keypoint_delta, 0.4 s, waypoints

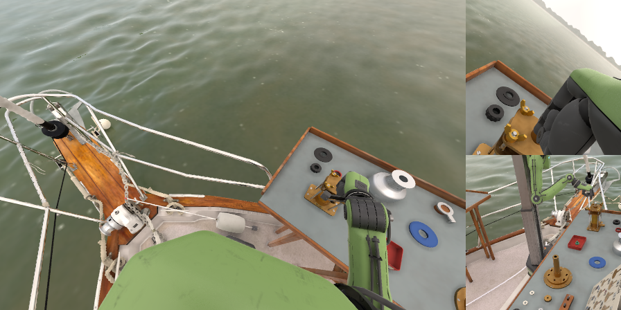R 395 544 220, 17 96 23, 56 -29 77, 0, tips 22 44 80, 18 48 124, 6 44 74, -10 40 66. Base. Camera 772, 0 83 55, 100 0 0

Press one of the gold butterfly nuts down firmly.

R476529508501497514496495516t501501501i499499500m500500501r500500501 B500500500
